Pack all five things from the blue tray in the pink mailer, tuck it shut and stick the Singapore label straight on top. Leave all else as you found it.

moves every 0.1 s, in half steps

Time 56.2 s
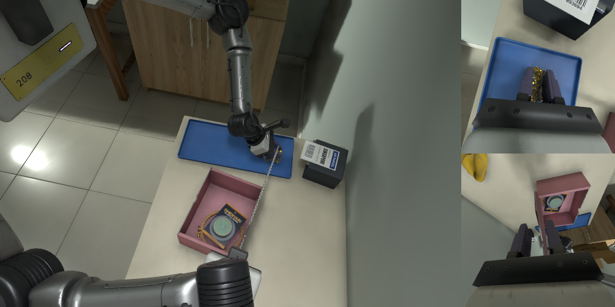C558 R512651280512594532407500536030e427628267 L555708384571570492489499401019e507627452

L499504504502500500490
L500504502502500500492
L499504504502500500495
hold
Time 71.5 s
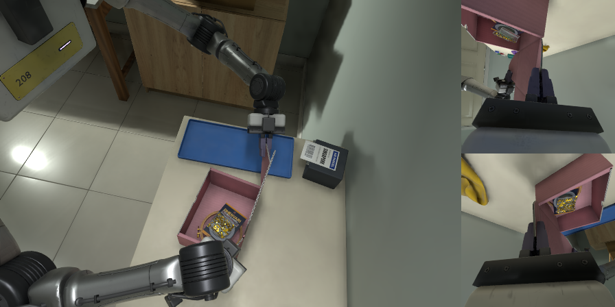C558 R510665287525594524429501570002e419640268 L535668356505560420600499505002e490652461

R488500515500542500500 L476502497500460500500
R488500515500542500500 L478502495500460500500
R490500515500542500500 L479502493500458500500
R492502515500544498500 L477502491500458500500
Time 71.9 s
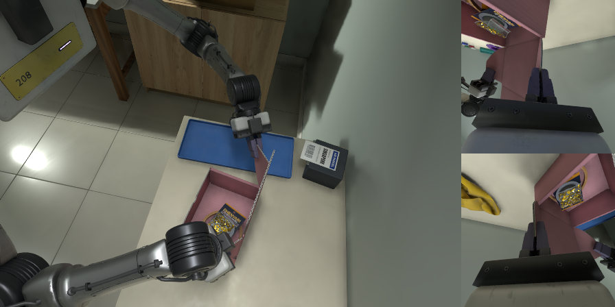C558 R507665290531593517450501587002e415644268 L530668356526559424595499532002e484657463

R494502517500544498500 L477502489500458500500
R494500517500542500500 L479502487500458500500
R496500518500542500500 L482502485498458500500
R498502518500542498500 L484502486498458500500
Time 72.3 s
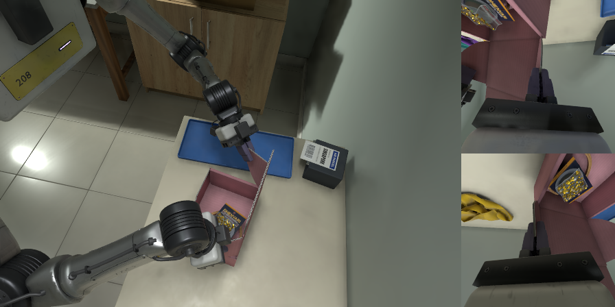C558 R506665294536593504484502599002e414648271 L525668353552558437578499563002e476667456

R497502520500544498500 L484502484498458500500
R497502520502544500500 L484502482500458500500
R500502518502542500500 L486502480500458500500
R502502518500542498500 L486502480498458500500
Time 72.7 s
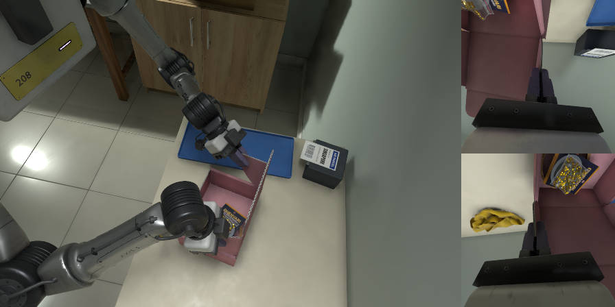C558 R506665298537593493517501599002e416651275 L522668349569558456555499584002e466675442

R502502518501542496500 L486504480496458497500
R497506520499538490500 L482506484495462493500
R491510519496534481500 L479512487492468485500
R482518518492522473500 L478518495489480476500
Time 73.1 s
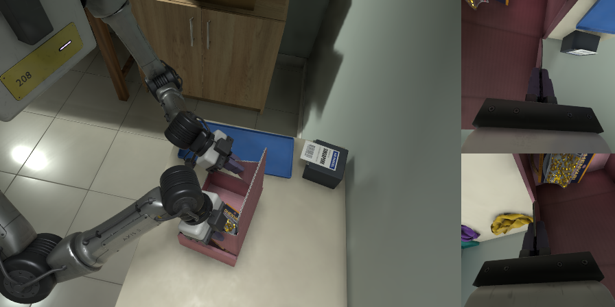C558 R504667301542589481543499590002e416656280 L519670346583549473530501595002e457679430

R476522515488510468500 L477524503486490472500
R476524513488502466500 L479526507486498468500e469516536
R476526511488500466500 L481526510488500468500e473514537
R479528509486500468500e438526494 L483528508488500468500e473512533
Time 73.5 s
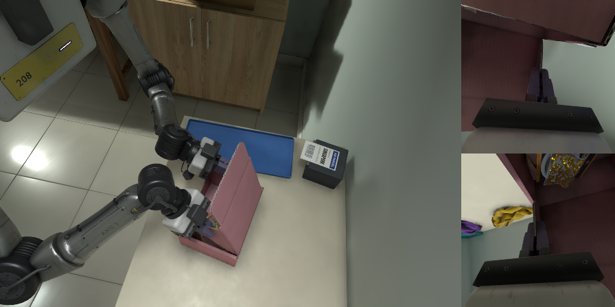C558 R500671304560575473544497590002e404663280 L515675347592528471529503596002e449683436

R479528507486500468500 L483528506488500470500e475508525
R483524506489498474500 L485524504489500474500
R487518504492498481500 L490520503492500481500
R496510503 L494510501495500489500
